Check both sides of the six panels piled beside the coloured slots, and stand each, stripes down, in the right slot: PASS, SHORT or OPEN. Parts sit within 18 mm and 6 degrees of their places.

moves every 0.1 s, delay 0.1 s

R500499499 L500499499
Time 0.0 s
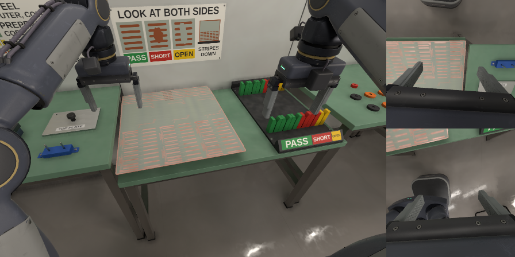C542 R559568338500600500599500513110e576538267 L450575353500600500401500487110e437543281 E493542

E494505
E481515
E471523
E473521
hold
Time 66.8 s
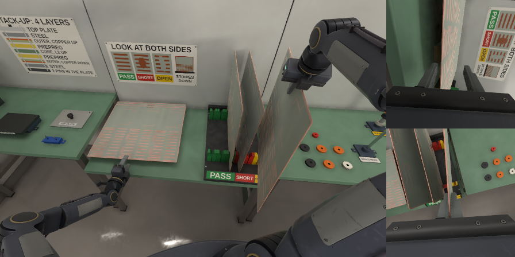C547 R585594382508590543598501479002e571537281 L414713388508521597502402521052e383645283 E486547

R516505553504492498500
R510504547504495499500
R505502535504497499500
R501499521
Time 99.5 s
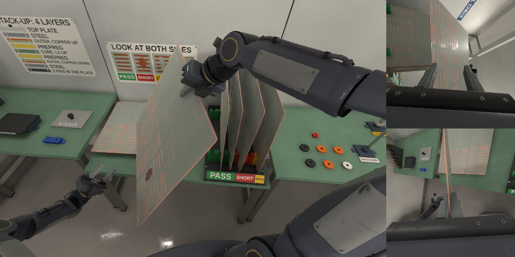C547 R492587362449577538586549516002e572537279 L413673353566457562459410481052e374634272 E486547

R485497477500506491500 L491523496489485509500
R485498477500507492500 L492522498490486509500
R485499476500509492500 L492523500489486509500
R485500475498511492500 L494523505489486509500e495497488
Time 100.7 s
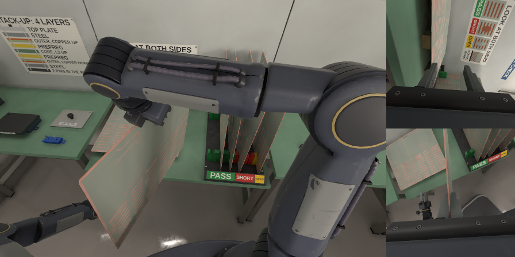C547 R476590337509590542590511458002e548536291 L412703377523509597496401511052e375637273 E486547

R493500483498518497500 L511523549493490506500e530523532
R498500485497518497500 L507521540494492505500e529519529
R504501487497518497500 L503516529496494503500e524513522
R517501486498517498500 L501508516e514508512
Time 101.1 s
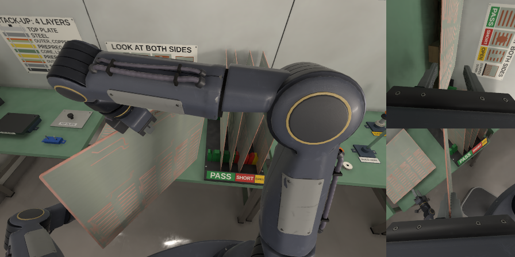C547 R474591330526591532573503432002e536538293 L415714397510520597501402520052e389647287 E486547

R531500486498515498500 L500501505
R546499488499510499500 L500498500
R555498491499505499500
R558498495
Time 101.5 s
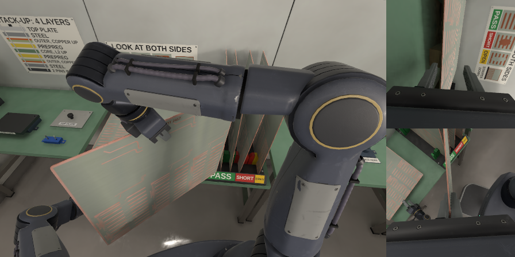C547 R488592326531592525562501421002e543536290 L415714398509521597501402521052e390648288 E486547

R559497497
R557497503
R555497511
R549497524
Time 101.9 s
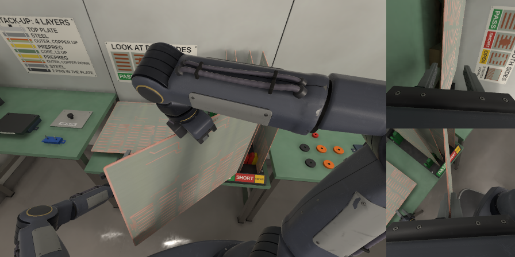C547 R514592328531592525562500421002e565535278 L415714398508521597501402521052e390648288 E486547

R542497534501500499500
R537497535501497499500
R537497527501494500500
R538496512500488500500
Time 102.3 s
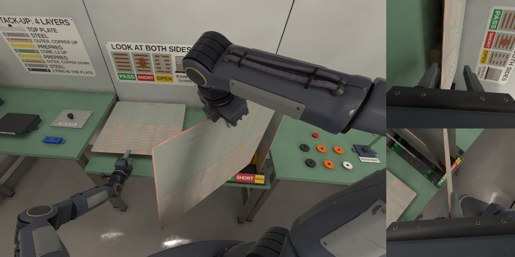C547 R529592340531591526565500424002e570535274 L415714398508521597501402521052e390648288 E486547

R538496499500484499500
R539497497500481499500
R539497504500482500500
R539497515500484500500
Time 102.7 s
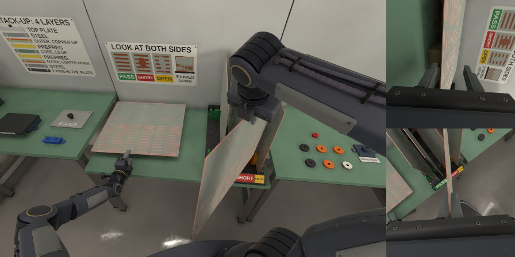C547 R547592343521592533584500445002e580538259 L415714398508521597501402521052e389648289 E486547

R538497525501485499500
R536497535501486498500
R532497542500488498500
R529497548500490498500
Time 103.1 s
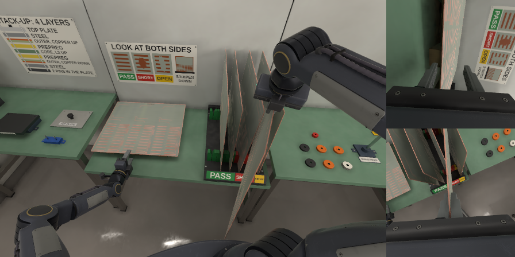C547 R560592354515592537592501462002e580538258 L415714398508521597501402521052e389648289 E486547

R526498550502490499500
R524501551503490499500
R523503551504490498500
R520505553505490498500
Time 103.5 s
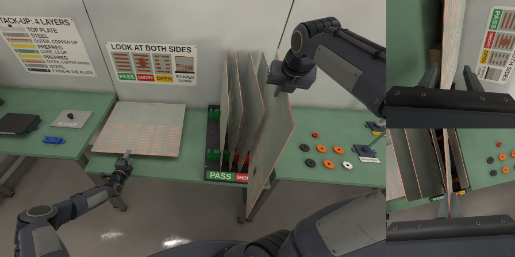C547 R571593376508591541597501477002e573536271 L415714398508521597501402521052e389648288 E486547

R516505553505492498500
R512505553505494499500
R509504549504496498500
R505502539504497499500
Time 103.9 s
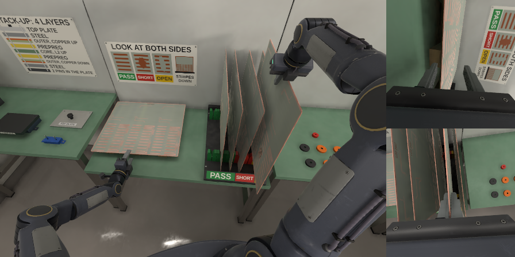C547 R578597400505588547599500489002e568540293 L415714398508521597501402521052e389648288 E486547

R502500529503498499500
R499498514
hold
hold
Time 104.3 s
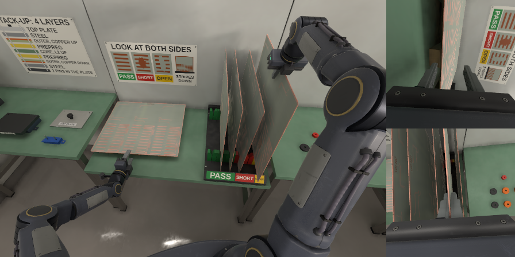C547 R579598408505587549600499491002e567544301 L415714398508521597501402521052e389648288 E486547

hold
hold
R499497499502500500500
R500498503 L501500502500499501500
R500499510 L503501506
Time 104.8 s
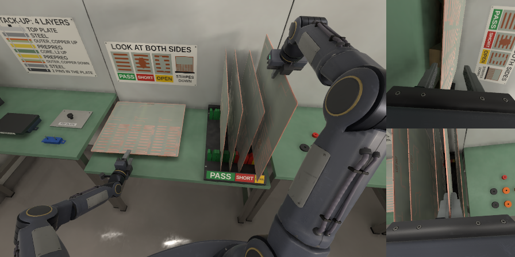C547 R579598408505587549600500491002e567544301 L415714398508521597501402521052e389648288 E486547

R501501520 L505502513500499500500
R502502530 L504503519
R504504537 L503503520500499500500
R504506541 L502502515
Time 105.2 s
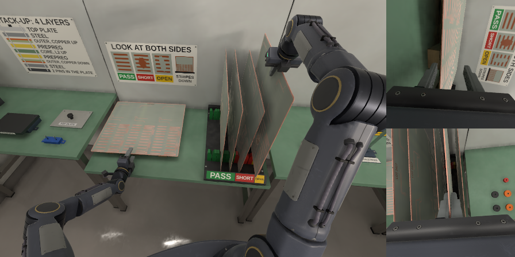C547 R579599416504587549600500491002e566549309 L416715403507521598502402521052e394649292 E486547

R503510537503500500500 L501500509500499500460
R502515527 L500500503500500500460
R501517515 L500498500500500500460
R500519504
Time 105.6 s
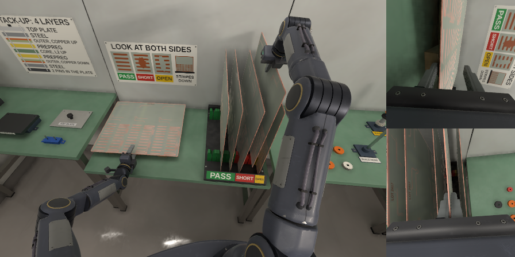C547 R581605431504586551600501491002e565562324 L417717408506521598502402521052e398650295 E486547

R499519499
R500520498 L499498498501500500462
R499519497
R499521497
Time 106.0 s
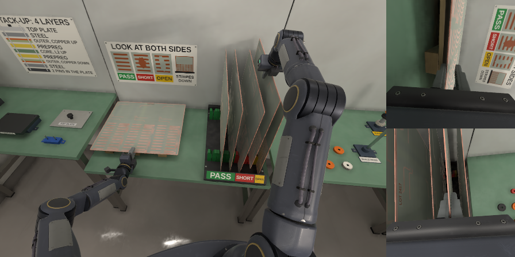C547 R581615433504586551600500491002e565564325 L417716408506521598502402521012e398650295 E486547

R499519497
R500518498
R500517499 L500498495501500500500
R499513499 L499499486502500500500
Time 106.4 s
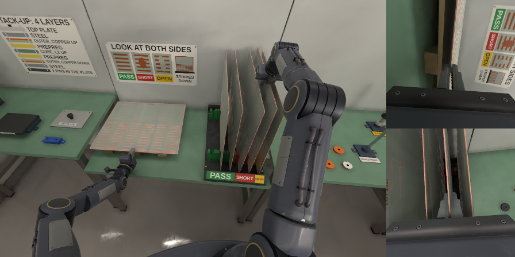C547 R581625433504586550600500491002e566565326 L417716408506520598502402520004e398651295 E486547

R499505498 L498499474503500500500
R499500497 L496498465504500499500e480504477
L497498460505500499500e479506473
L497499458506500499500
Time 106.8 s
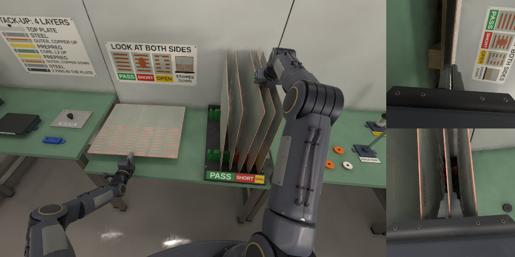C547 R581629433504586550600500491002e566566327 L416716399506515599501401515003e393652288 E486547

L497502458506500500500
L497504460506500500500
L498507467505500499500
L498510475504500499500
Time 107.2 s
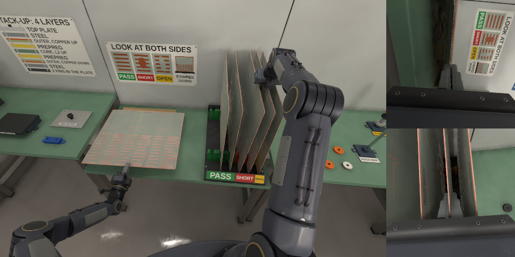C547 R581629433504586550600500491002e566566327 L415717382506505600501400505002e386655278 E486547

L499507485503500500500
L500503493502500500500
hold
hold
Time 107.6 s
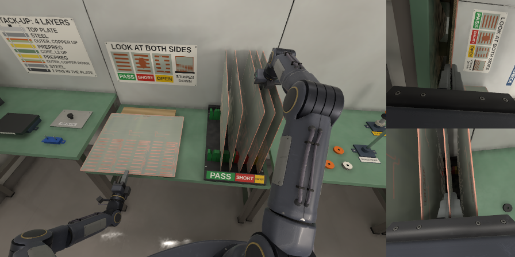C547 R581629433504586551600500491002e566566327 L415720375507500600500400500001e386659274 E486547

hold
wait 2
L500497500
hold
hold
